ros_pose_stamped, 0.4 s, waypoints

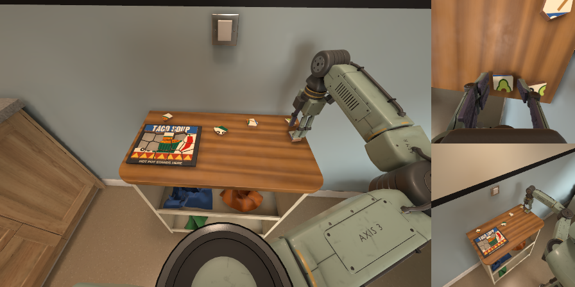R 738 -251 905, 0 2 -100, 98 22 0, 56. Base. Camera 234 9 1341, 66 8 -75, 12 -99 0
pose: {position: {x: 0.7379, y: -0.2511, z: 0.9051}, orientation: {x: -0.626, y: -0.780, z: -0.005, w: 0.007}}
gripper: {position: 0.0560}
base: {forward: 0.0000, left: 0.0000, turn_left: 0.000}

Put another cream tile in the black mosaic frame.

pose: {position: {x: 0.7428, y: -0.2629, z: 0.8920}, orientation: {x: -0.609, y: -0.793, z: -0.002, w: 0.003}}
base: {forward: -0.0002, left: 0.0003, turn_left: 0.000}
